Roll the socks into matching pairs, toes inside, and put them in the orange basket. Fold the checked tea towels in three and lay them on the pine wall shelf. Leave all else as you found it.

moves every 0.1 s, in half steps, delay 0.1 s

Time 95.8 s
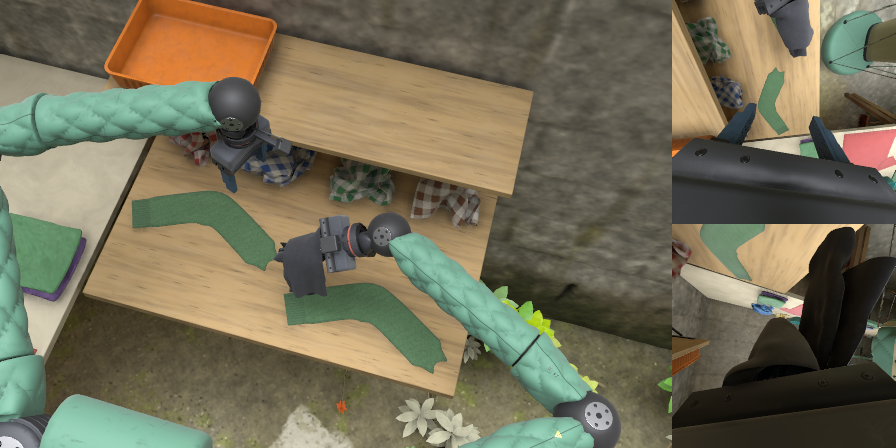C563 R483863422410544503514535407005e616844326 L465813440500600500439500421074e342786435

R498496499465518502500e500486506
R498496499465518502500
R498496499463516503500
R498498499465516502500
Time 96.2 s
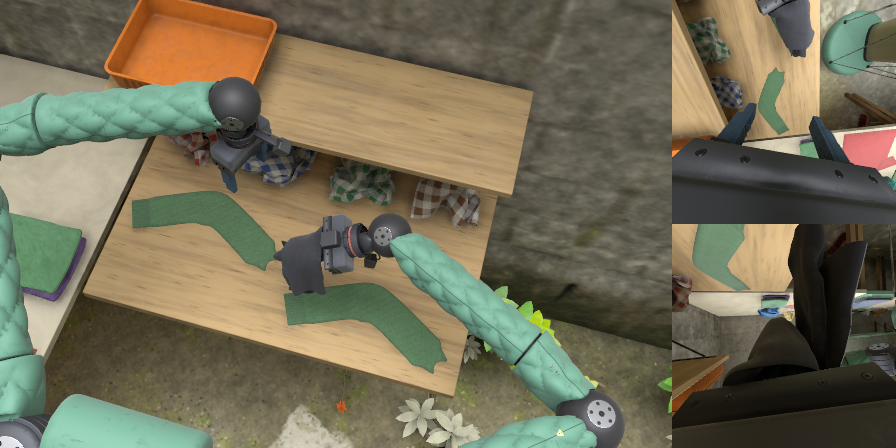C563 R483863422410543503501510401005e617840326 L465813440500600500439500421074e342786435

R496496499465516502500
R497498497463518503500
R498496499463518503500e500486506
R498496499465516502500
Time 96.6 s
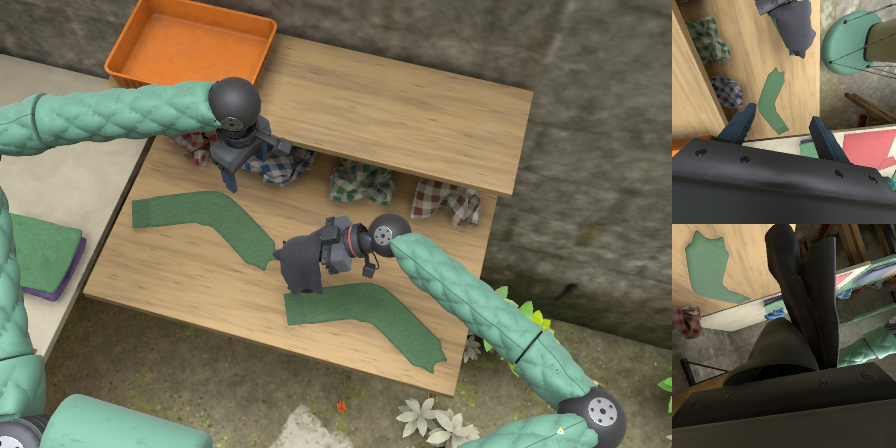C563 R483863422409542503489484402005e617838326 L465813440500600500439500421074e342786435

R498496499465514502500
R498498499463514503500
R498498499463516503500
R497498497465516502500
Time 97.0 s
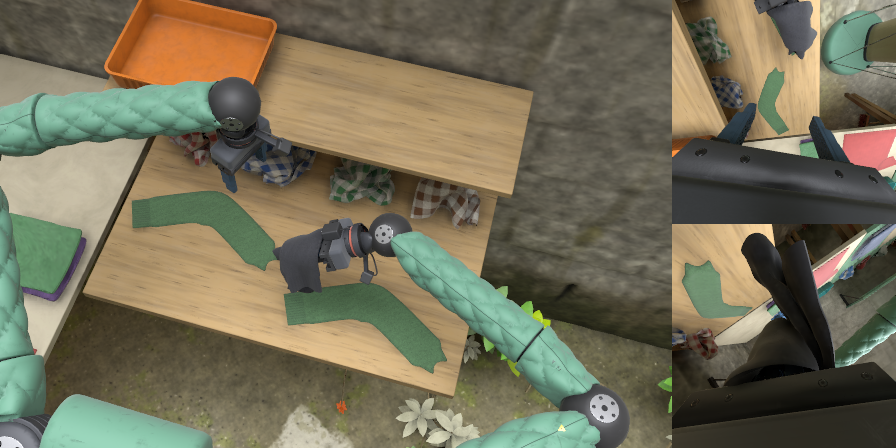C563 R483863423409540502479459411005e617835327 L465813440500600500439500421074e342786435

R497496497465516502500e495482512
R498494499465514502500
R498496499463514503500
R498498499463514501500
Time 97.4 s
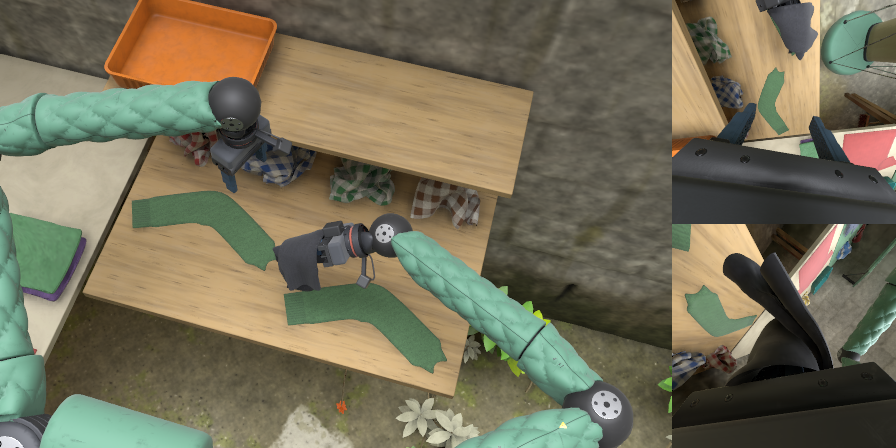C563 R483862422408539502471437428005e617830327 L465813440500600500439500421074e342786435

R498498499465516502500
R498496499465516502500
R497498497463516503500
R496496499463514503500e496480514
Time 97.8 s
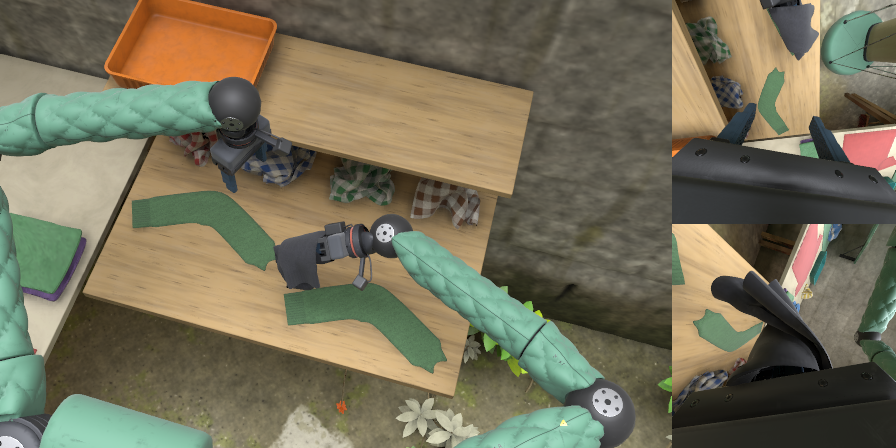C563 R483862422408538502466420450005e617828327 L465813440500600500439500421074e342786435

R496496499465514502500e491450519 Le507506504
R498496499466514500500e489422520
R497496497471512501500e486422521
R498498499479508500500e489454518
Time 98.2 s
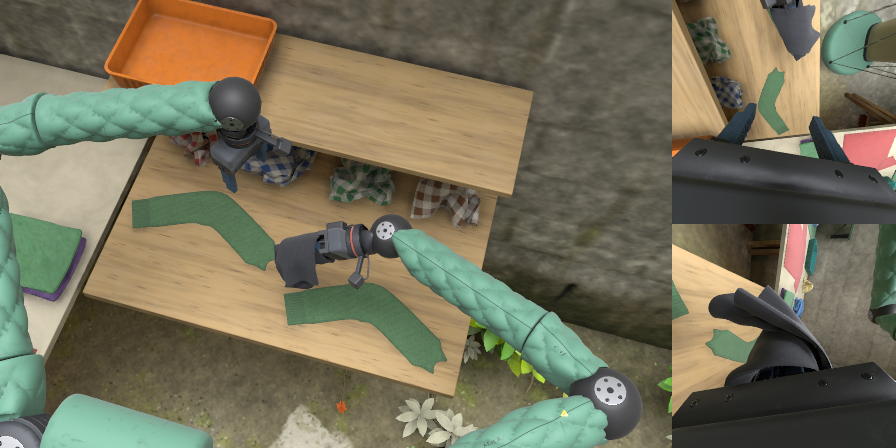C563 R483862422407537502463410476005e617817328 L465813440500600500439500421074e341786435

R499500498e493482512
Re497496509
hold
hold
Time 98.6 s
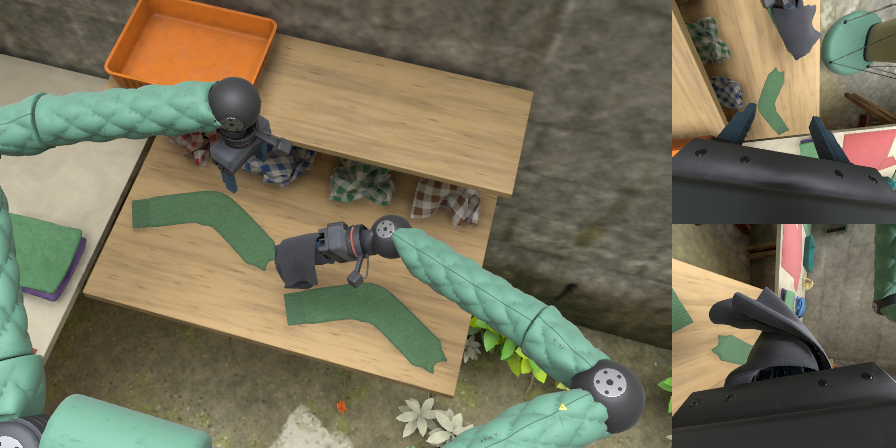C563 R483863422407537502463409482005e616810329 L465813440500600500439500421074e342786435

hold
R496496499498502501500
hold
R498498499500500500500
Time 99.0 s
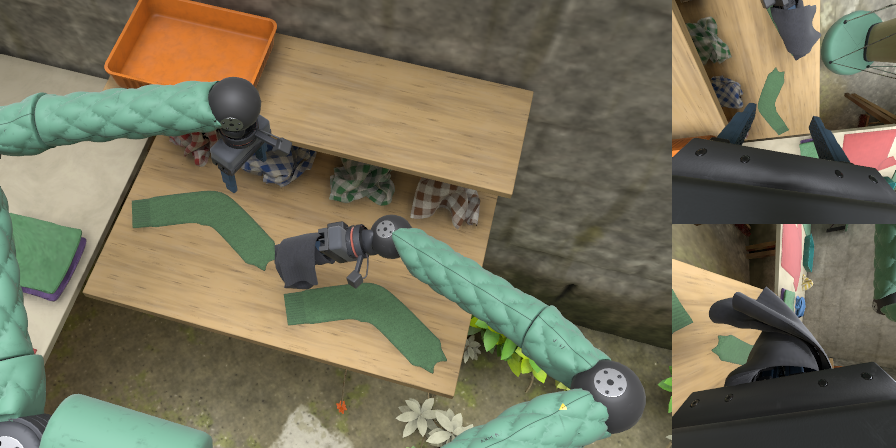C563 R483862422407537502463409483005e616810329 L464813440500600500439500421074e342786435

hold
hold
hold
hold
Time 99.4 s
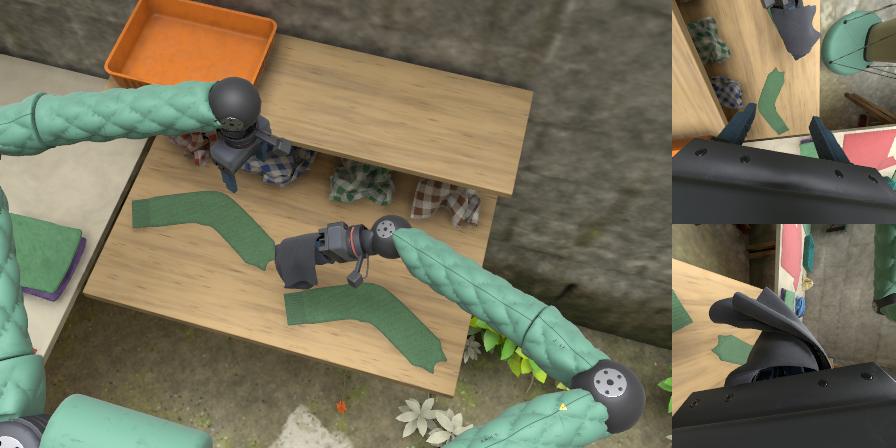C563 R483863422407537502463409483005e616810329 L465813440500600500439500421074e342786435

hold
hold
L497506478503494495500
L499516456507488489504
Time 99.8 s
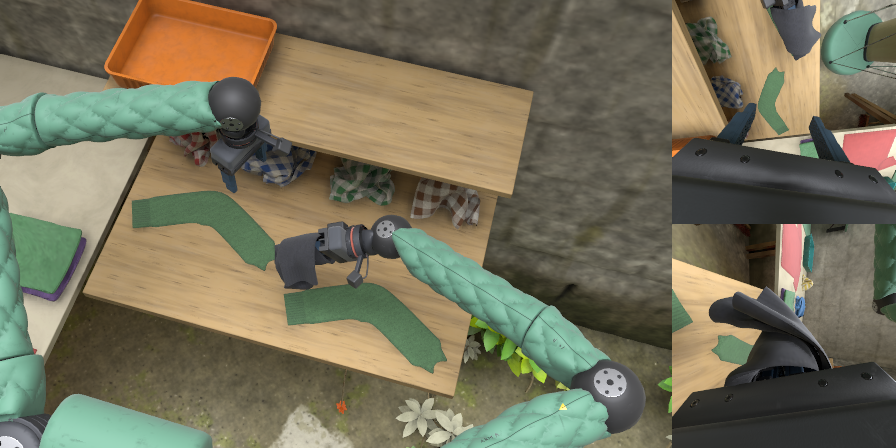C563 R483863422407537502463409483005e616810329 L465813440500600500440500420074e342786435

L502528437512482486500
L503538428515476481507
L506544429516474478500
L509544439516474478500e487514500
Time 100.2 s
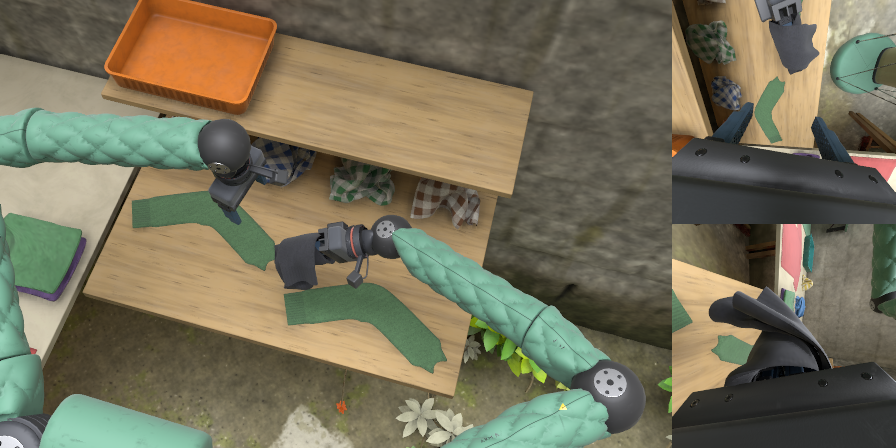C563 R483863422407537502463409483005e616810329 L466820427511599511453515413081e337788434

L512546450516474478500e494514502
L512546459514474479505e499516504
L511548467514474479500
L513548473516474478503
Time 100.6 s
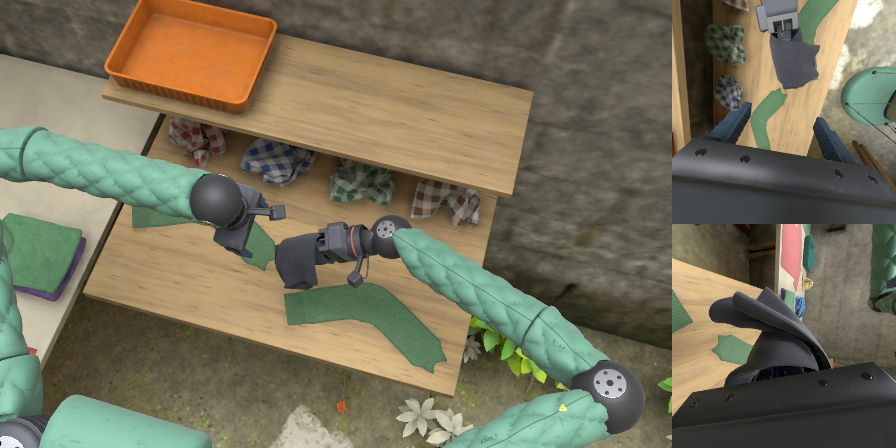C563 R483863422407537502463409483005e616810329 L468829418521595524470529409086e335789434

L513550479516474478500
L514550485516472478503
L514550492516474478500
L515552493516474478500
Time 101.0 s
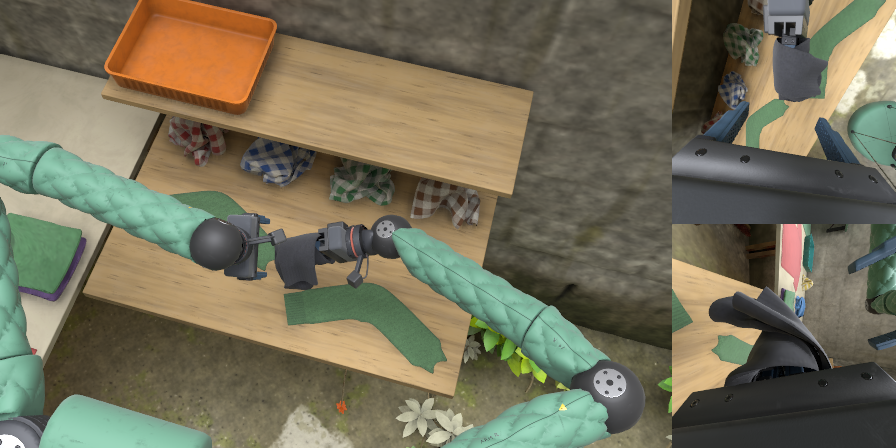C563 R483863422407537502463409483005e616810329 L472840414529587539494543410092e338793436

L513550496517474480500e536532516
L513552500516476483500
L517554514509486489500
L519556530503494495503
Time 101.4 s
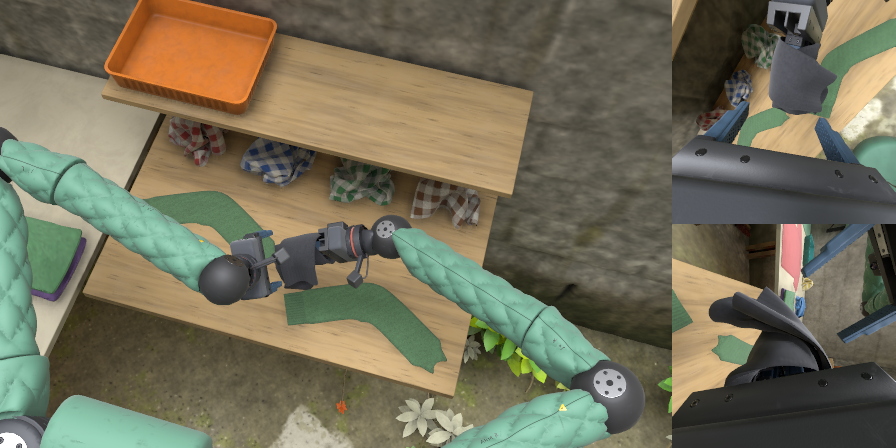C563 R483863422407537502463409483005e616810329 L476853414532576556519553417092e346799439

L517548537
L512536532
L507516517
hold
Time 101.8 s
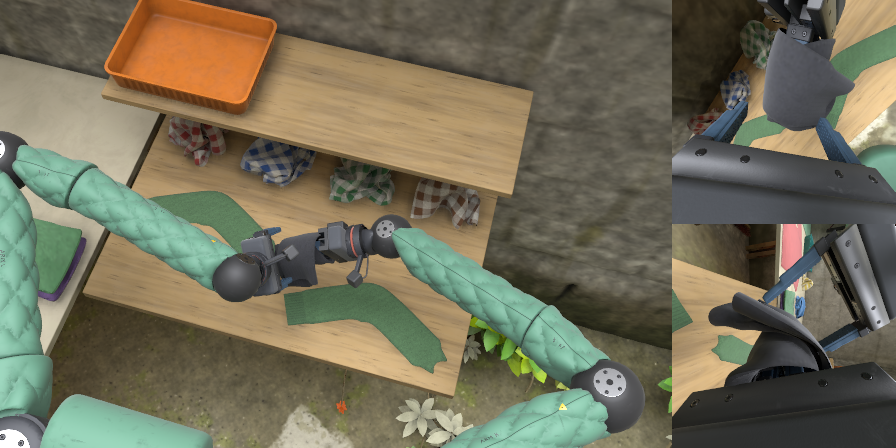C563 R483863423407537502463409483005e615810330 L479862421532576557521553418095e348807441

hold
hold
hold
hold
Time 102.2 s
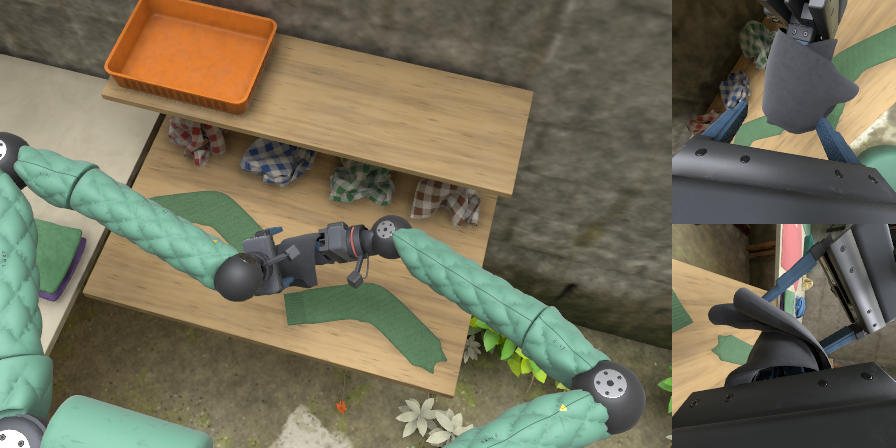C563 R483863422407537502463409483005e616810329 L480863421532576557520553418095e348808441

hold
hold
hold
L499496496
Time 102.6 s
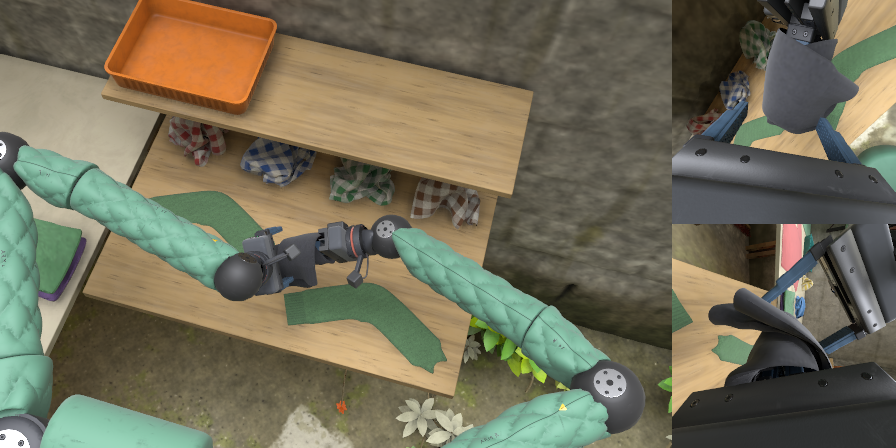C563 R483863422407537502463409483005e616810329 L480863422532576557520553418095e348808441

hold
L499498498
hold
L498500501500500500492
L499506504
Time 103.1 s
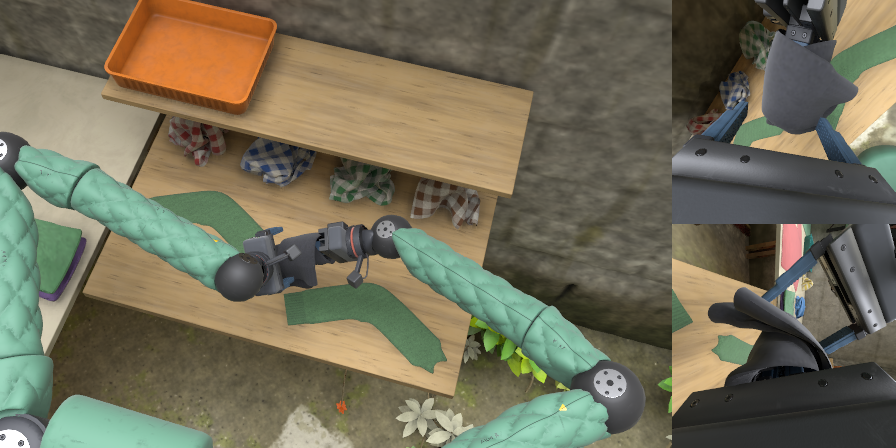C563 R483863422407537502463409483005e616810329 L480863421532576557520553418095e349808441

L504512511502502499489
L507516515e501512502
L507518515500500500494
L508518512500500500500
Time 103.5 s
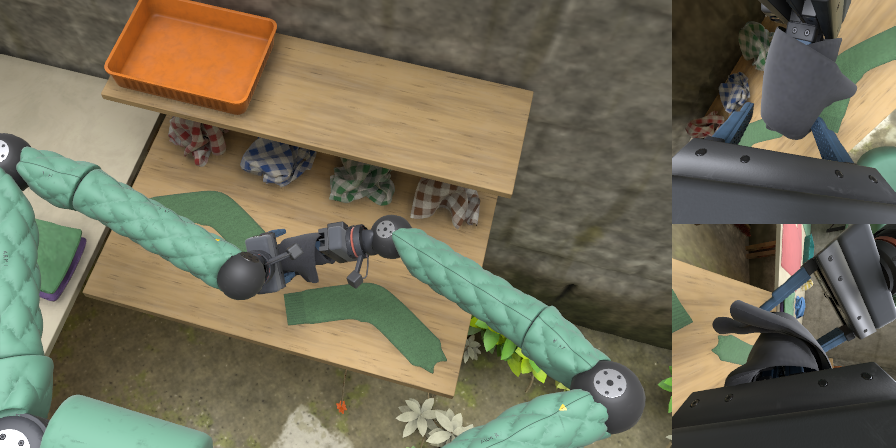C563 R483863422407537502463409483005e616810329 L481865424532576557520553418081e349809441

L508518512
L502510508
hold
hold
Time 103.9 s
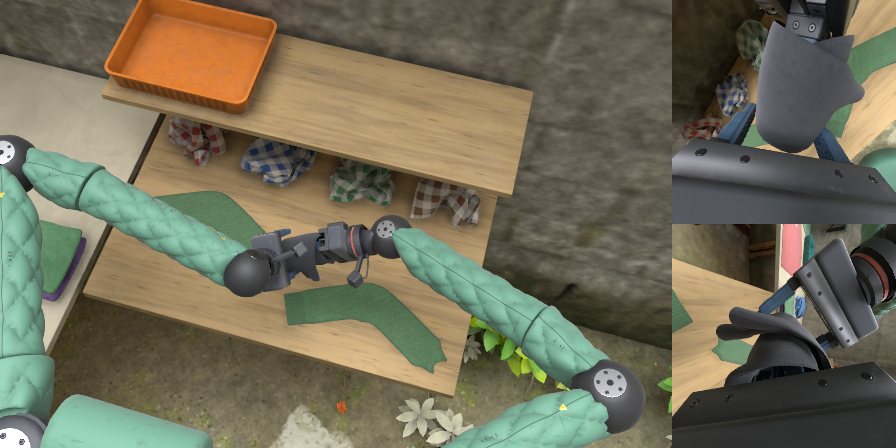C563 R483863422407537502463409483005e616810329 L483869426532576557520553418075e350811442

hold
hold
L499498498500500500497
hold
L498498499500500500497
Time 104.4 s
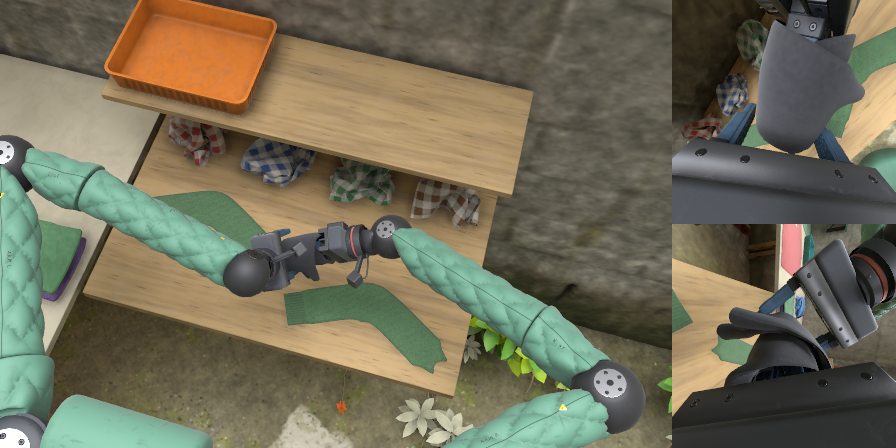C563 R483863422407537502463409483005e616810329 L483869426532576557520553418075e350811442

hold
L498496499500500500497
hold
L498496499500500500497
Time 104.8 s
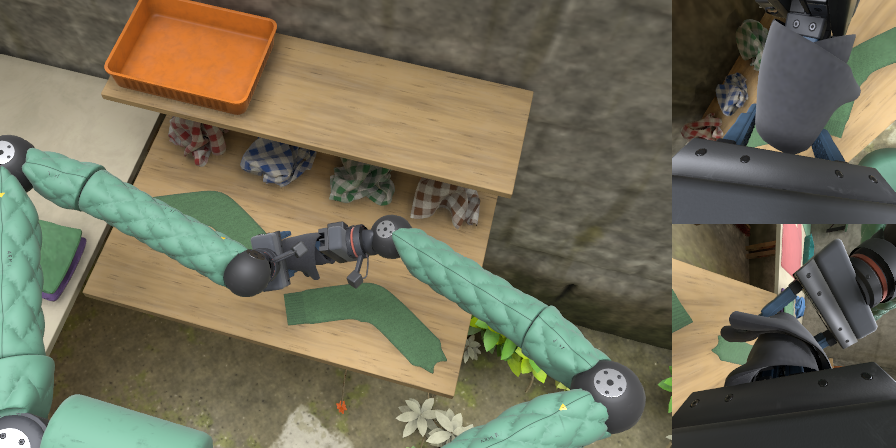C563 R483863422407537502463409483005e616810329 L483869426532576557519553418066e350811442

hold
L498498499500500500497
hold
L498498499500500500497
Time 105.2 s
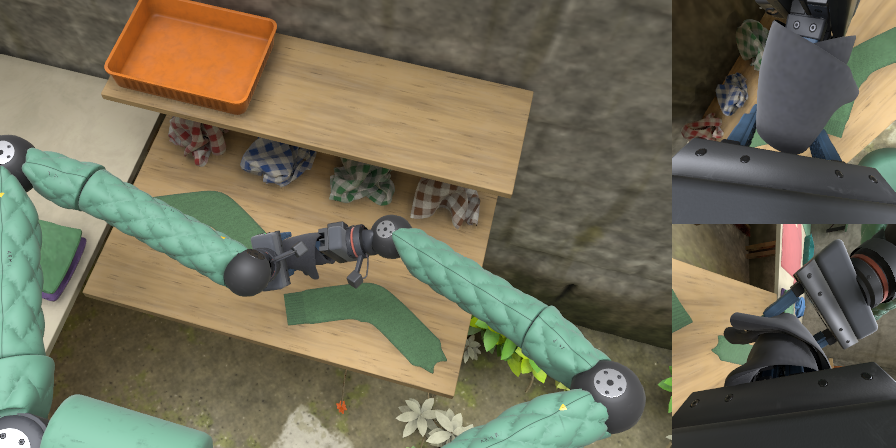C563 R483863422407537502463409483005e616810329 L483869426532576557519553418060e350811442

hold
L497496497500500500497
hold
L498496499502500499497
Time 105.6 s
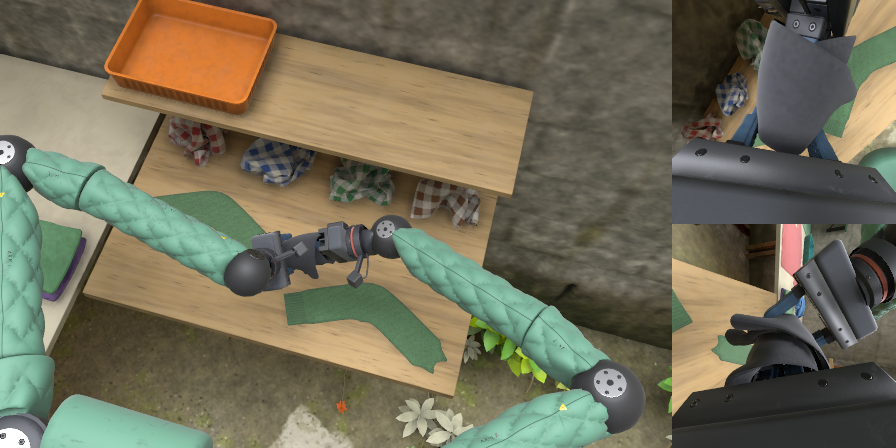C563 R483863422407537502463409483005e616810329 L483869426532576557519553418054e350811442

hold
L498498499500500500497
hold
L498496499499500498497
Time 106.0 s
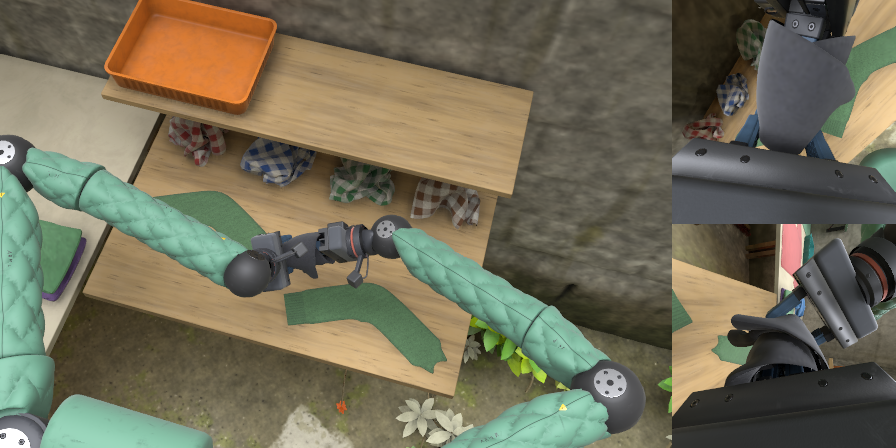C563 R483863422407537502463409483005e616810329 L483869426532576557519554418049e350811442

hold
L498496499500500500497
hold
L498498499500500500497
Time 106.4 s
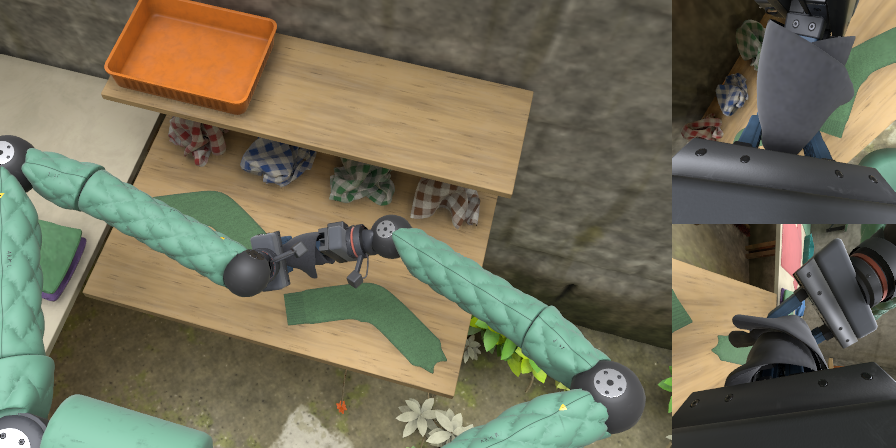C563 R483863422407537502463409483005e616810329 L483869426532576557519553418044e350811442

hold
L498496499500500500497
L498496499
L498496499500500500497
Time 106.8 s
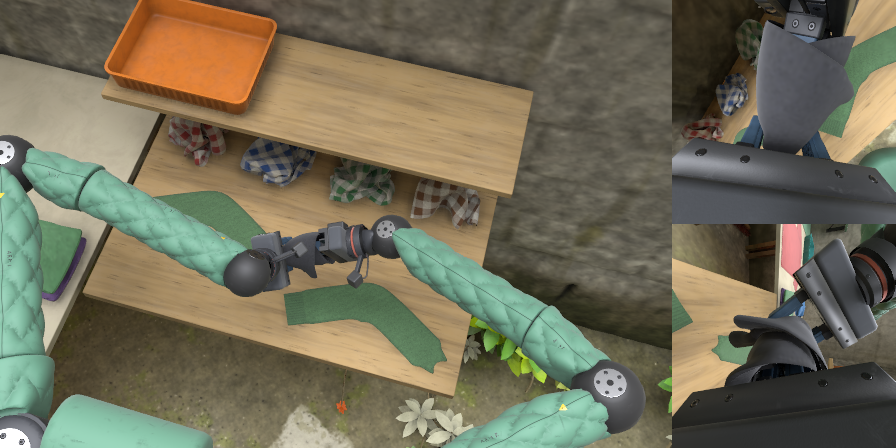C563 R483863422407537502463409483005e616810329 L483869426532576557519553418041e350811442

hold
L498496499499498498497
hold
L498498499502500499497
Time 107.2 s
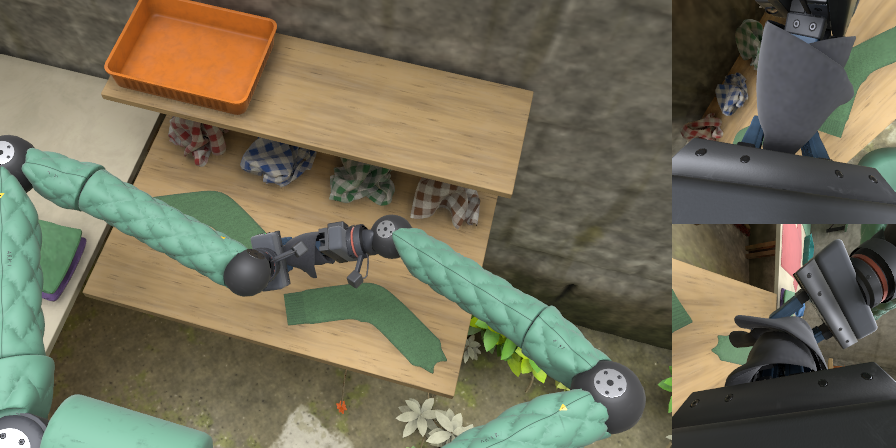C563 R483862422407537502463409483005e616810329 L483869426532576556520553417039e350811442

hold
hold
R498496499500500500510
R498496499500500500507
hold
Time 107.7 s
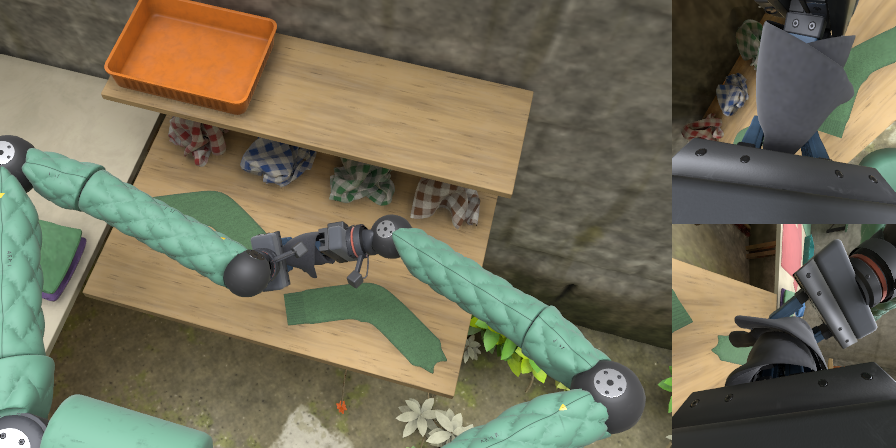C563 R483863422407537502463409482005e616810329 L483869426532576557519554418039e350812442

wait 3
R499496498
R501494498
R506490498
R510488499502500499500 L498496499500500500497
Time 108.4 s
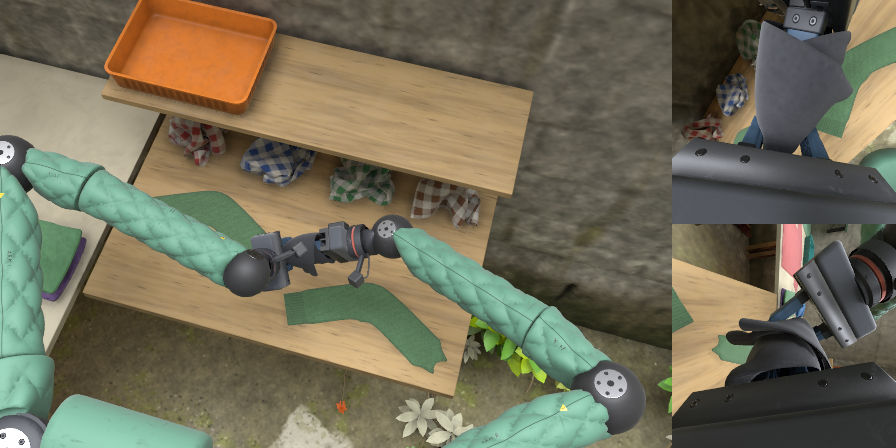C563 R484862422407537502463409482010e616810329 L483869426532576557519554418038e350812442

R514488498504500499500 L498498499500500500497
R511492496504498499500 L498498499500500500497
R511492496504498501500 L498498499500500500497
R512492498 L498496499
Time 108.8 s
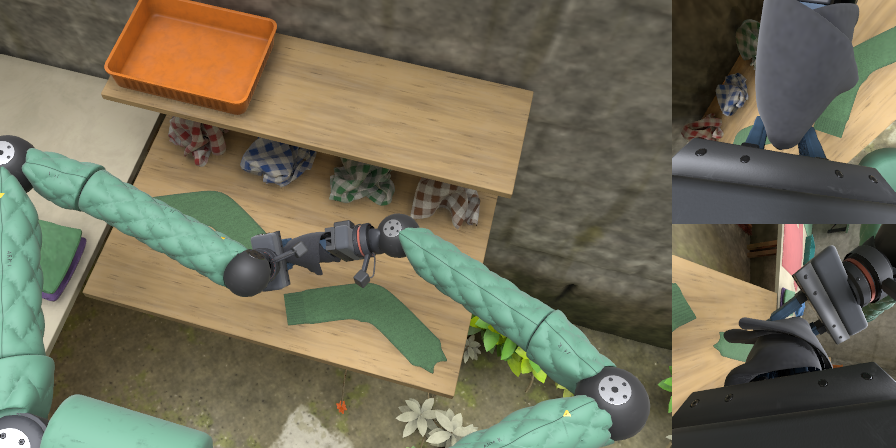C563 R487861422407538503463409481011e617810327 L483869426532576557519553418034e350812442

R512490498504498499500 L498496499500500500497
R512490498504498499500
R510492497 L498498499500500500497
R506496498502500499500
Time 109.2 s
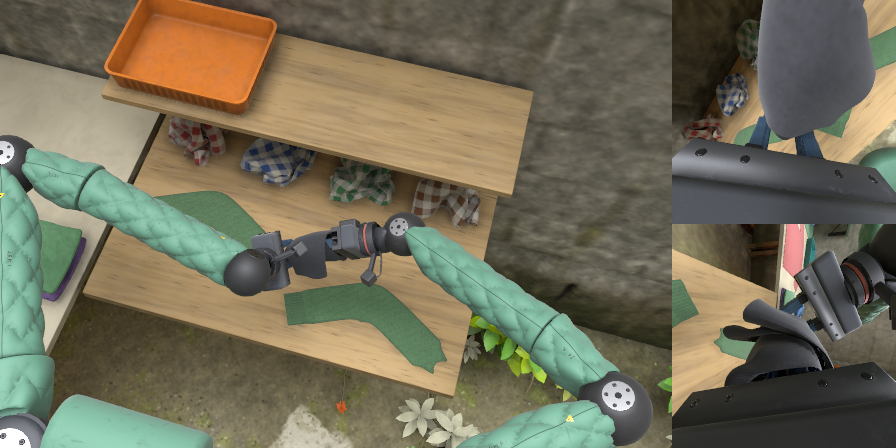C563 R490859422407538502463410477011e618810324 L483869427532576557519553418029e350811442

L497498497500500500497
R498496499
L498498499500500500497
R498498499
